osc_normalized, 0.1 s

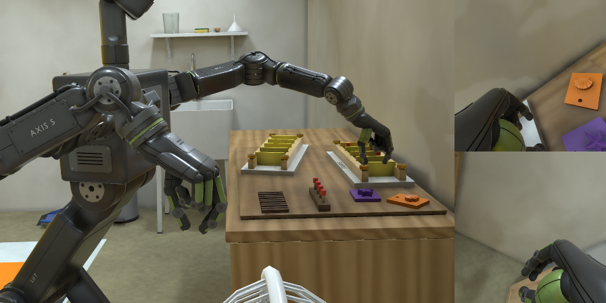R 371 -456 186, 0 0 -100, 100 9 0, 14, tips 15 32 124, 24 61 126, 7 62 125, -10 40 66, -21 39 60. L 623 355 103, 0 0 -100, -96 -29 0, 24, tips 15 -19 124, 15 -74 125, 6 -43 74, -10 -41 66, -22 -39 60. Base. Camera 624 -1144 445, -27 94 -21, 96 27 -3

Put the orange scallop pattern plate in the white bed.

[0.000, 0.000, 0.000, 0.000, 0.000, 0.000, 0.71, 0.000, 0.000, 0.000, 0.000, 0.000, 0.000, 0.000, 0.000, 0.000, 0.000, 0.000, 0.000, 0.000, 0.000, 0.000, 0.099, -0.112, -0.002, 0.000, -0.001, -0.030, 0.49, 0.000, 0.000, 0.000, 0.000, 0.000, 0.000, 0.000, 0.000, 0.000, 0.000, 0.000, 0.000, 0.000, 0.000, 0.000, 0.000, 0.000, 0.000]
